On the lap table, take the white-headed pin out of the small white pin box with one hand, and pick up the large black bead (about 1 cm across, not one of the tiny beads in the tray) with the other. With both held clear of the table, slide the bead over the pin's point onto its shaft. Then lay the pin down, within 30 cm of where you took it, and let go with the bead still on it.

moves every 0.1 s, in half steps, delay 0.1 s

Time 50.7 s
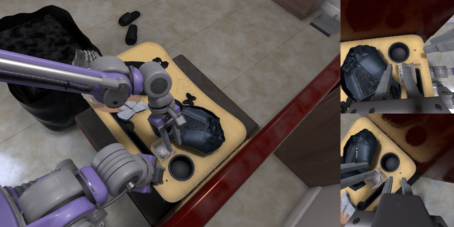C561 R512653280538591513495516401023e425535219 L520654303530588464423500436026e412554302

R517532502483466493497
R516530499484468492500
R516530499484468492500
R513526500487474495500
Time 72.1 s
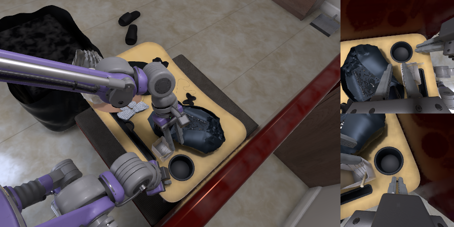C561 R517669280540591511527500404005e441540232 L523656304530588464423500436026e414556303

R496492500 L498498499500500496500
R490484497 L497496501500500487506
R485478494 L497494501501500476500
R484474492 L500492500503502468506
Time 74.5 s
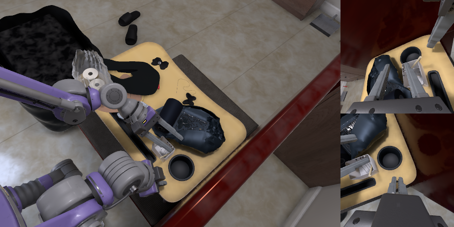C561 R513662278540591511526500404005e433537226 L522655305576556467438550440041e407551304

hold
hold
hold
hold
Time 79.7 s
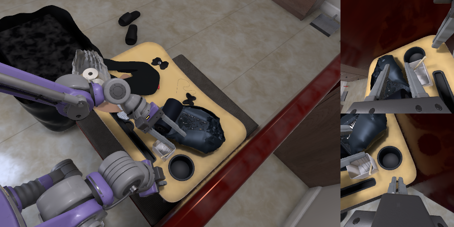C561 R513662278540591511526500404005e433537226 L524652307576556467438550440041e406551304

hold
hold
hold
hold
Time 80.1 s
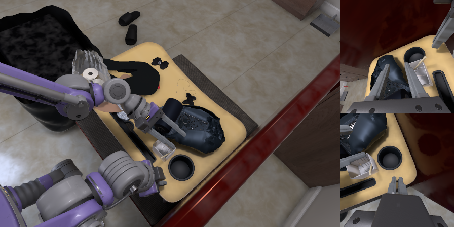C561 R513662278540591511526500404005e433537226 L524652307576556467438550440041e406551304

hold
hold
hold
hold
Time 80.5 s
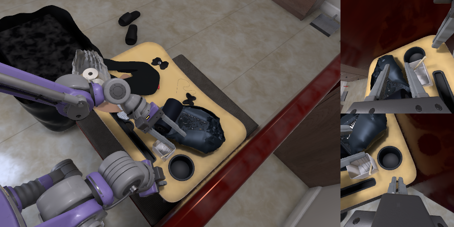C561 R513662278540591511526500404005e433537226 L524652307576556467438550440041e406551304

hold
hold
hold
hold
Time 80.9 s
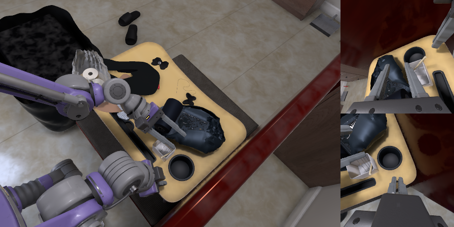C561 R513662278540591511526500404005e433537226 L524652307576556467438550440041e406551304

hold
hold
hold
hold
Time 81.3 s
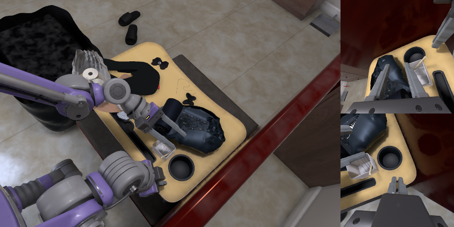C561 R513662278540591511526500404005e433537226 L524652307576556467438550440041e406551304

R488496494 L497496501505506503500
R474492484 L496494500509512505497
R465488477 L493492501514520507500
R461486475 L493494501520526510500
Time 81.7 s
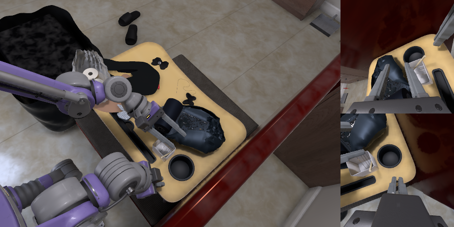C561 R509661276540591511526500404005e428536222 L523651306573559465433551446041e405550303

R464488479 L496498500522528514497
R471490483 L497500496522528514500
R483496489 L498500495523530512497
L498500495523530512500
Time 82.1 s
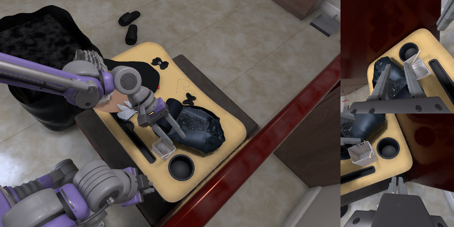C561 R502659271540591511527500404005e422535216 L522651306557573462418551473032e405550303

R500500500 L497502496522530514497
L497504496522530514500
L497504496523530512497
L498504495523528512500
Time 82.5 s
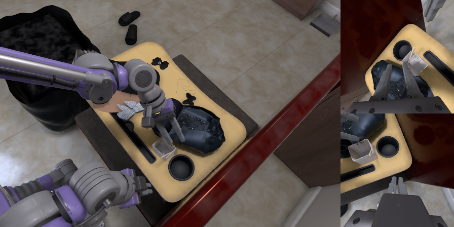C561 R502659271540591511526500404005e422535216 L522651305543582463411546497026e408552302

L497504496522528514500
L496504495522530514497
L496504495523530512500
L496504495523528512497
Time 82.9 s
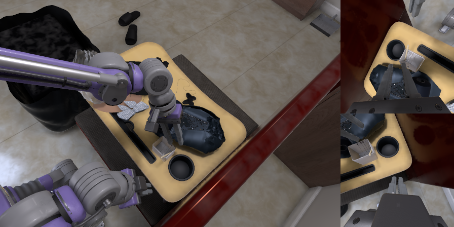C561 R502659271540591511526500404005e422535216 L521652305528591470410535524023e412554301

L497504496522528514500
L497504496522530514497
L496506498523530512500
L495506497523530512500
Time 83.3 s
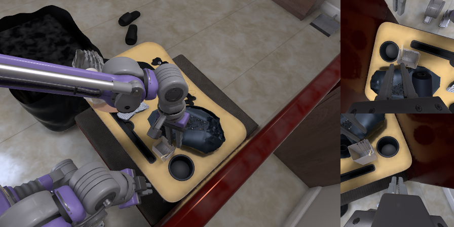C561 R502659271540591511526500404005e422535216 L520653304513597482415521548017e416557298

L496506498522528514500
L497506496520526513497
L498506499518522509496
L498504499512518506500
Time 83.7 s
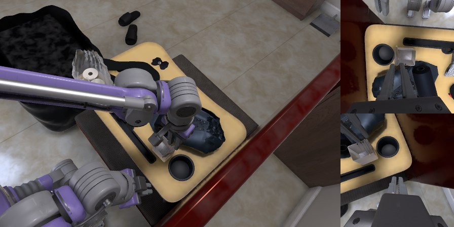C561 R502659271540591511526500404005e422535216 L520654303502600496425505566013e420560296

L500502500507510504500
L500502500
hold
hold
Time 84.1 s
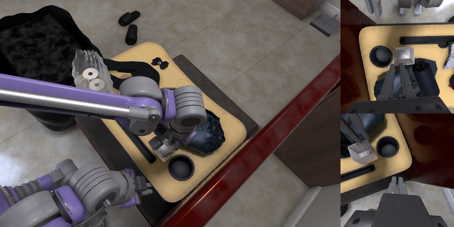C561 R502659271540591511526500404005e422535216 L519655303500600500430500571013e421560295

hold
hold
hold
hold
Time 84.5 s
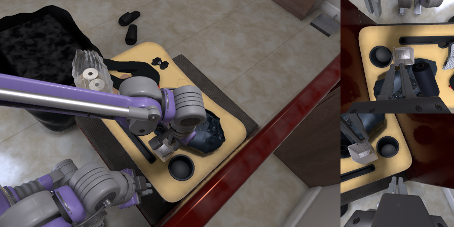C561 R502659271540591511526500404005e422535216 L519655303500600500430500571013e421560295

hold
hold
hold
hold
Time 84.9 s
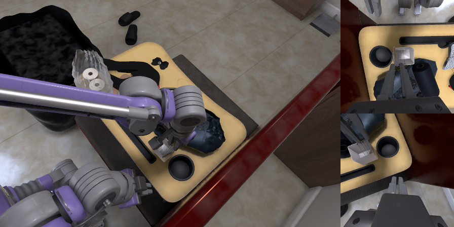C561 R502659271540591511526500404005e422535216 L519655303500600500430500571013e421560295

hold
hold
hold
hold
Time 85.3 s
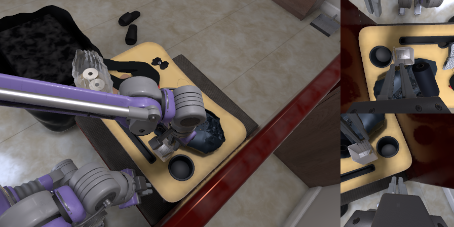C561 R502659271540591511526500404005e422535216 L519655303500600500430500571013e421560295

hold
hold
hold
hold
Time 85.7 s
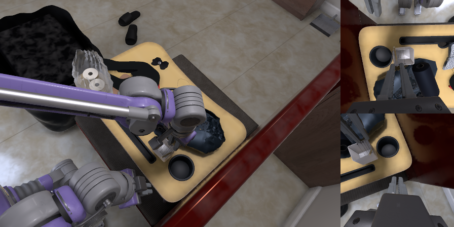C561 R502659271540591511526500404005e422535216 L519655303500600500430500571013e421560295

hold
hold
hold
hold
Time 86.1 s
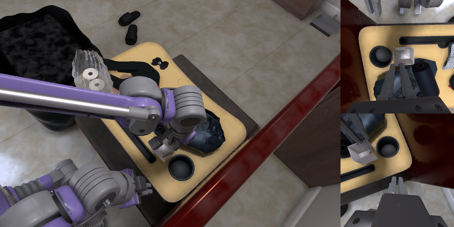C561 R502659271540591511526500404005e422535216 L519655303500600500430500571013e421560295

hold
hold
hold
hold
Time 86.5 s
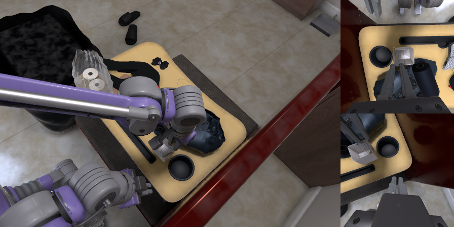C561 R502659271540591511526500404005e422535216 L519655303500600500430500571013e421560295

hold
hold
hold
hold
